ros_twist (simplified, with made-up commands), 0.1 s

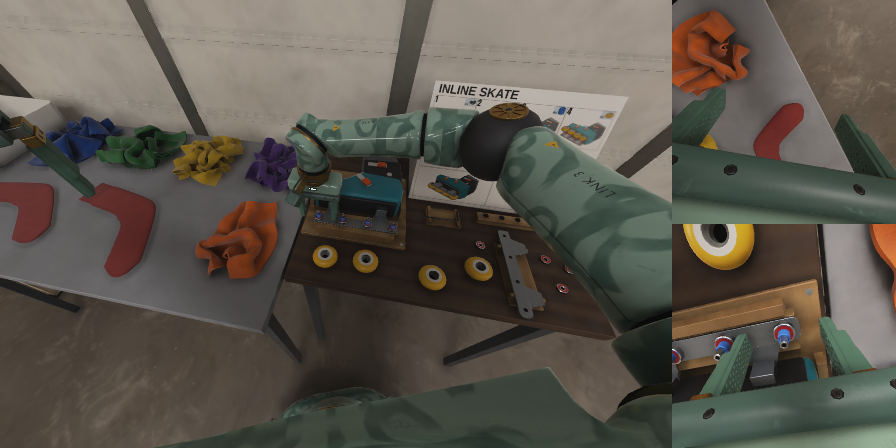R 548 -30 856, 0 -1 -100, 34 94 -1, 68. L 398 320 1108, 0 0 -100, -45 89 0, 110. Base. Camera 159 -12 1316, 60 -10 -80, -16 -99 0

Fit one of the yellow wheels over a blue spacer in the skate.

right_twist: {linear: {x: -0.014, y: -0.002, z: 0.027}, angular: {x: 0.00, y: 0.00, z: 0.00}}
right_gripper: {position: 0.068}
left_twist: {linear: {x: 0.000, y: 0.000, z: 0.000}, angular: {x: 0.00, y: 0.00, z: 0.00}}
left_gripper: {position: 0.110}
cmd_vel: {linear: {x: 0.000, y: 0.000}, angular: {z: 0.00}}
